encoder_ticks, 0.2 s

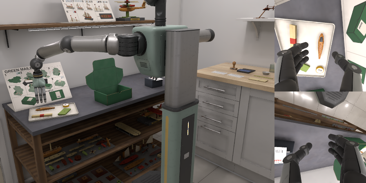R joints 110 90 -119 134 -62 1 22, 380 -306 936, 18 33 -93, -38 89 25, 46, tips 0 -33 145, 23 31 147, 0 31 147, -23 31 147. L joints 94 33 -135 34 -65 36 -103, 650 512 889, 0 0 -100, 94 -35 0, 66, tips 0 43 145, 23 -41 147, 0 -41 146, -23 -41 147. Torso joints 750. Base. Camera -913 1050 1423, 71 -64 -31, -67 -74 -1
3297,3071,698,3578,1337,2057,2304,46,0,-33,145,23,31,147,0,31,147,-23,31,147,3112,2424,514,2431,1306,2463,882,66,0,43,145,23,-41,147,0,-41,146,-23,-41,147,750,0,0,2048

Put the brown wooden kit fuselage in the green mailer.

3297,3071,698,3578,1337,2057,2304,46,0,-32,145,23,31,147,0,31,147,-23,31,147,3104,2418,509,2422,1313,2469,879,62,0,39,145,23,-37,147,0,-37,146,-23,-37,147,750,0,0,2048
